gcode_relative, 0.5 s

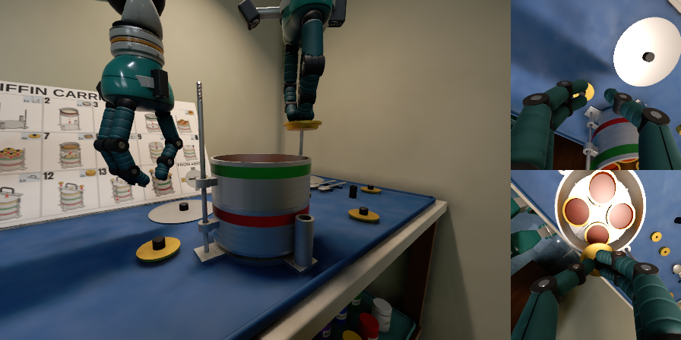R 402 -186 192, 1 -1 -100, 92 -39 1, 2, tips 0 -10 145, 12 8 146, -12 12 146. L 490 12 106, 0 0 -100, 70 -71 0, 20, tips 0 19 146, 12 -18 147, -12 -19 146. Base. Head -22 9. Camera 187 -34 152, 92 -36 -16, -37 -93 0

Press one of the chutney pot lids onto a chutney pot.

T1 G91 G1 X5.0 Y12.7 Z-30.3 A0.2 B-0.1 C3.4 S0.0
T2 G91 G1 X0.0 Y0.0 Z0.0 A0.0 B0.0 C0.0 S20.8
